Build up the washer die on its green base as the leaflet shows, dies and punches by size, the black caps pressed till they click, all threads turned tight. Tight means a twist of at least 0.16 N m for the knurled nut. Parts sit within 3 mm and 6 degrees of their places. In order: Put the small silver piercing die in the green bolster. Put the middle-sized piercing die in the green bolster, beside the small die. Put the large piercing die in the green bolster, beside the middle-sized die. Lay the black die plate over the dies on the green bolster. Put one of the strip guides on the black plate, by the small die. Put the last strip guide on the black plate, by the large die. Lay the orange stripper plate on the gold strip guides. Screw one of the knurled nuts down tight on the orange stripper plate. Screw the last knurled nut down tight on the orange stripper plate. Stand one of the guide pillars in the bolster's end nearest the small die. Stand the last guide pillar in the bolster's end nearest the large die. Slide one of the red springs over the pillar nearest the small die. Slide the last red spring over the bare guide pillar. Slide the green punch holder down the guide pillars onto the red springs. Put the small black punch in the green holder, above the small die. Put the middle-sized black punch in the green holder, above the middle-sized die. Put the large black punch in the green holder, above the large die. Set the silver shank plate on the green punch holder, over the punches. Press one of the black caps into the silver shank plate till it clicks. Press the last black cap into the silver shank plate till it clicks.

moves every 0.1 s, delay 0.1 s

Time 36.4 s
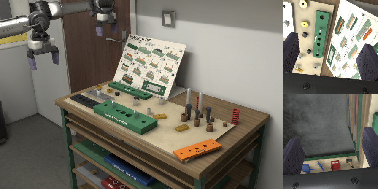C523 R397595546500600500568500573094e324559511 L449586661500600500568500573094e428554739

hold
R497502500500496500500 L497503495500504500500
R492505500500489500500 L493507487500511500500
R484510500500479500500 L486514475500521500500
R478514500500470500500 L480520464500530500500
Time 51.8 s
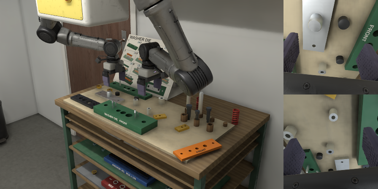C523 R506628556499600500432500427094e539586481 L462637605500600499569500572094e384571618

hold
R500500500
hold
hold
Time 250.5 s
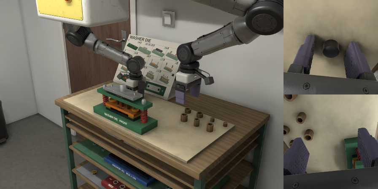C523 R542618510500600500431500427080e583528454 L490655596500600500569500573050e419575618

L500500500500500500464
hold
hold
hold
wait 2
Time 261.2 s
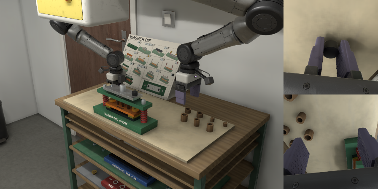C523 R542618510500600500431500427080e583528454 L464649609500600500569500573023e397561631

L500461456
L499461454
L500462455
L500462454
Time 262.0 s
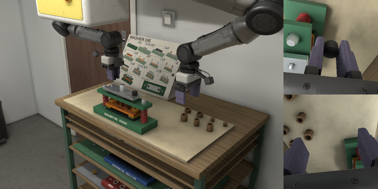C523 R542618510500600500431500427080e583528454 L464617573500600500569500573023e405568626

L500493454
L500502468
L500504484
hold
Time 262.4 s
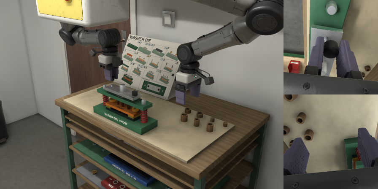C523 R542618509500600500431500427080e583528454 L464615556500600500569500573023e412576618

hold
hold
hold
L500504500
L500508500
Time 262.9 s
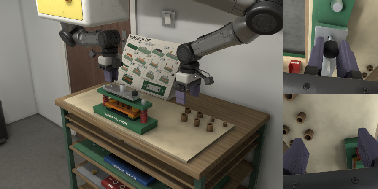C523 R542618510500600500431500427080e583528454 L464615556500600500569500573023e412576618

L499509500
L500507500e500498501
L500506500e501498502
L501505501
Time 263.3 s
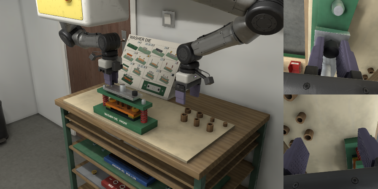C523 R542617510500600500431500427080e583528454 L464618556500600500569500573023e411576618

L500503500
hold
hold
L500502500
L500504500
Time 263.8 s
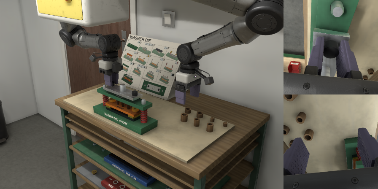C523 R542618510500600500431500427080e583528454 L464619556500600500569500573023e411576618

L500507500
L500508500
hold
hold
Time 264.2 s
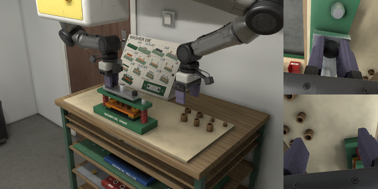C523 R542618510500600500431500427080e583528454 L464621556500600500569500573023e411576618

L500502500
L500498500
L500497500
hold
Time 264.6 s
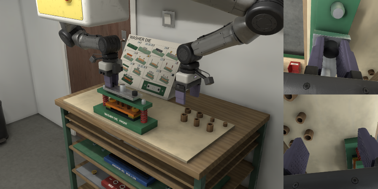C523 R542617510500600500431500427080e583528454 L464621556500600500569500573023e411576618

hold
L500499500
L500500500500500500517
hold
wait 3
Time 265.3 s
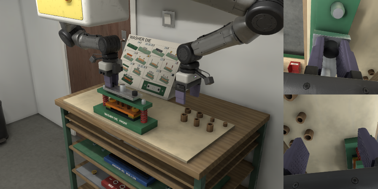C523 R542618510500600500431500427080e583528454 L464621556500600500569500573032e411576618

hold
hold
hold
L500488500500500500540
L499477504
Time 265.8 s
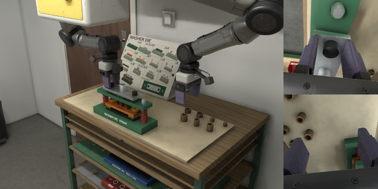C523 R542618510500600500431500427080e583528454 L464620556500600500569500573045e411576618

L497478522
L494487542
L492496557
L491503561
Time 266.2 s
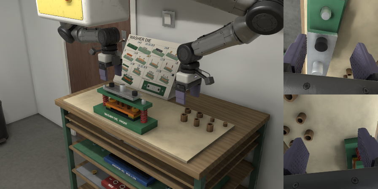C523 R542618510500600500431500427080e583528454 L462613567500600500569500573080e404567627

L491507563
L491507562
L491507562
L491507560
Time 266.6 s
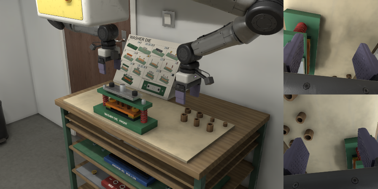C523 R542618510500600500431500427080e583528454 L459615593500600500569500572080e389552636

L493506549
L495504533
L498502516
hold
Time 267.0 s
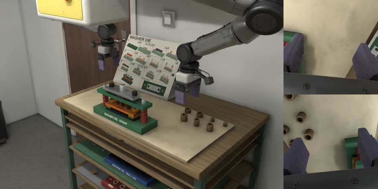C523 R542618510500600500431500427080e583528454 L456617611500600500569500572080e383545638

hold
hold
hold
hold
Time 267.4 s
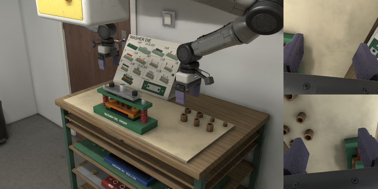C523 R542618510500600500431500427080e583528454 L456617612500600500569500573080e383545638

L500500500
hold
hold
hold
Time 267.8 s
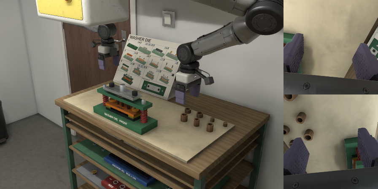C523 R542618510500600500431500427080e583528454 L456617612500600500569500573080e383545638

done
